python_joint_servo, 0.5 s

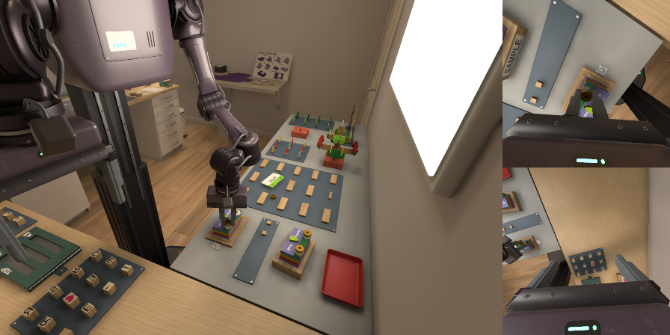R joints -26 128 17 123 -60 20 143, 399 -322 364, 0 0 -100, 0 -100 0, 110. L joints 12 6 -33 80 -73 -78 -132, 379 29 63, 0 0 -100, -84 -54 0, 20. Torso joints 938. Base. Camera 715 -398 595, -44 73 -53, 84 54 3
right.servo_j([-0.462, 2.227, 0.304, 2.141, -1.039, 0.351, 2.492])
right.gripper.move(0.110)
left.servo_j([0.213, 0.103, -0.582, 1.388, -1.276, -1.362, -2.307])
left.gripper.move(0.020)
torso.move(0.938)
base.move(0.000, 0.000, 0.000)

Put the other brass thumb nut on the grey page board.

right.servo_j([-0.459, 2.225, 0.302, 2.144, -1.041, 0.351, 2.492])
left.servo_j([0.124, 0.059, -0.495, 1.438, -1.112, -1.451, -2.109])
left.gripper.move(0.013)
